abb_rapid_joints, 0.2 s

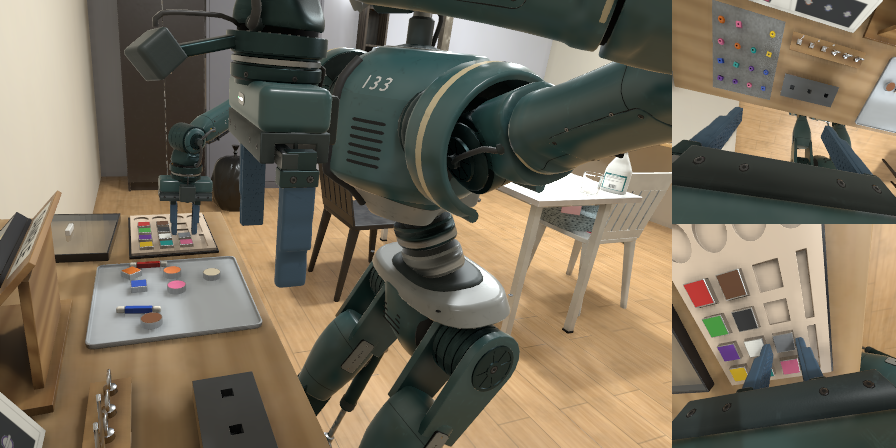R joints 92 88 -117 117 -103 65 -59, 334 -408 35, 5 1 -100, -100 -2 -5, 33. L joints -20 111 42 122 118 -95 45, 333 316 310, 0 0 -100, 0 -100 0, 110. Torso joints 373. Base. Camera 428 661 455, -38 -86 -34, -92 37 9
T_ROB_R: MoveAbsJ [92.3,88.2,-117.4,117.4,-103.1,65.2,-58.9], vmax, fine, tool0;
T_ROB_R: g_MoveTo 32.8;
T_ROB_L: MoveAbsJ [-20.4,111.5,41.8,121.8,117.6,-95.3,44.6], vmax, fine, tool0;
T_ROB_L: g_MoveTo 110.0;
Set_torso [372.8];
Set_base [0.0,0.0,0.0];

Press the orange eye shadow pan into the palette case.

T_ROB_R: MoveAbsJ [93.2,83.6,-115.4,117.9,-101.6,68.1,-59.5], vmax, fine, tool0;
T_ROB_R: g_MoveTo 38.8;
T_ROB_L: MoveAbsJ [-20.5,111.5,41.7,121.8,117.5,-95.2,44.5], vmax, fine, tool0;
Set_base [-0.1,-0.1,0.0];
